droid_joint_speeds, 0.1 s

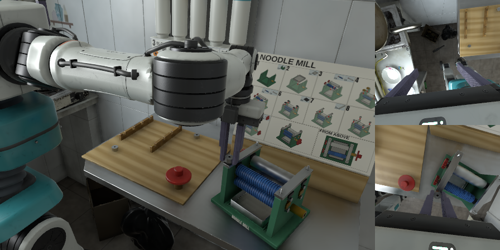R joints 63 100 -70 110 -88 82 9, 317 -516 170, 0 0 -100, 2 -100 0, 23. L joints 132 55 -95 116 -54 105 -115, 331 230 406, 0 0 -100, 0 -100 0, 128. Torso joints 401. Base. Camera -250 -695 578, 77 42 -47, 49 -87 2

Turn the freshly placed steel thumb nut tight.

[-0.11, 0.01, 0.09, 0.00, 0.01, -0.02, 2.28, 0.90, 0.00, 0.00, 0.00, 0.00, 0.00, 0.00, 0.00, 0.00, 0.000, 0.000, 0.000, 0.00]
